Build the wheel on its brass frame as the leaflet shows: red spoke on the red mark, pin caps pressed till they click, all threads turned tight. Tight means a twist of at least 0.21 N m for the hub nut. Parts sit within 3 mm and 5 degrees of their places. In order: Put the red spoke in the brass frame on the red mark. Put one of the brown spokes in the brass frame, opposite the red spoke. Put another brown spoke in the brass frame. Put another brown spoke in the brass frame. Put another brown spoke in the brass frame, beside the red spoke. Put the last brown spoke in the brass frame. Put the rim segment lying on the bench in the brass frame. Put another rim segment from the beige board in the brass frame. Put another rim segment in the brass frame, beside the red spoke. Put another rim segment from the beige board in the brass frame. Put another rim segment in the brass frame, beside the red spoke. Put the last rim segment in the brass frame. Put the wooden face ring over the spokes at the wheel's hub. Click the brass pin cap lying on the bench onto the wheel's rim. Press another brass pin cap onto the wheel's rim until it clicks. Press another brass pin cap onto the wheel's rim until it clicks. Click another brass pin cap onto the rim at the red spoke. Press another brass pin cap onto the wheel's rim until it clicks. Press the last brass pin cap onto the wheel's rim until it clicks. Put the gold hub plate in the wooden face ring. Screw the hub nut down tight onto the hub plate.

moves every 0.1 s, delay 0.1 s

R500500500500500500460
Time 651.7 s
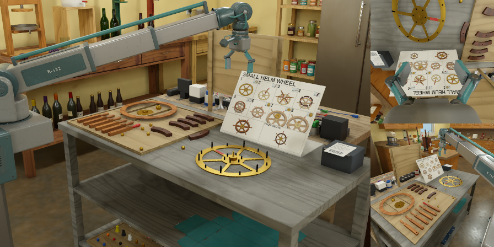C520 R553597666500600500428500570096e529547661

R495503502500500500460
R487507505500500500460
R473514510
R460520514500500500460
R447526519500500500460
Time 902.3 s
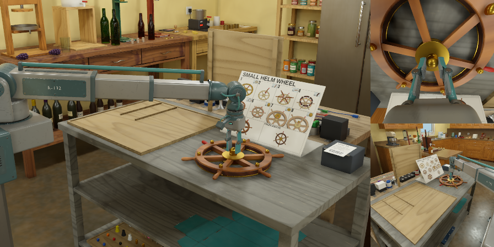C520 R547667636500600500429500570027e522609633

R500500500500568500500
R500500500500568500500
R500500500500568500500
R500500500500568500500
R500500500500568500500
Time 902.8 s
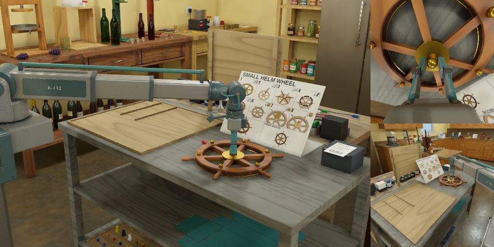C520 R547667636500600500522500598027e522609633

R500500500500568500500
R500500500500568500500
R500500500500568500500
R500500500500568500500
R500500500500568500500
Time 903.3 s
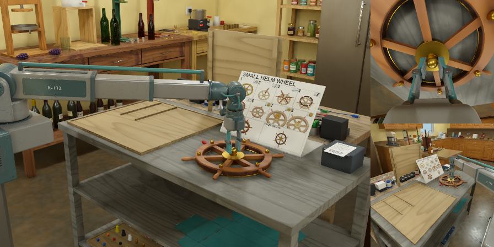C520 R547667636500600500594500534027e522609634

R500500500500568500500
R500500500500568500500
R500500500500568500500
R500500500500566500500
R500500500500557500500
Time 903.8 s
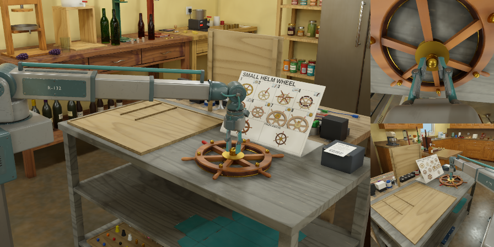C520 R547667636500600500579500438027e522609633

R500500500500544500500
R500500500500527500500
hold
hold
hold
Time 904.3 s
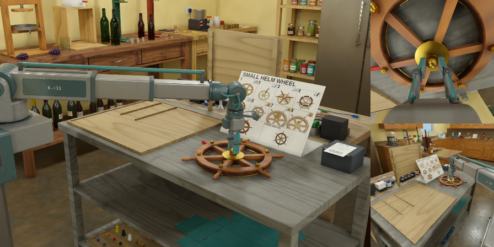C520 R547667636500600500539500408027e522609633

hold
R500500500500489500510
R500500500500476500500
R500500500500459500500
R500500500500446500500
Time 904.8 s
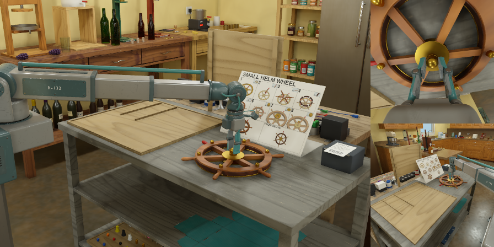C520 R547667636500600500554500416031e522609633

R500500500500438500500
R500500500500435500500
R500500500500434500500
R500500500500433500500
R500500500500433500500
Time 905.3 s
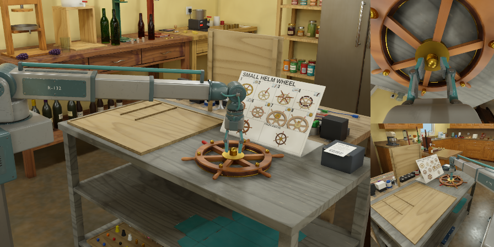C520 R547667636500600500600500502037e522609634

R500500500500433500500
R500500500500433500500
R500500500500433501500
R500500500500434501500
R500500500500434500500
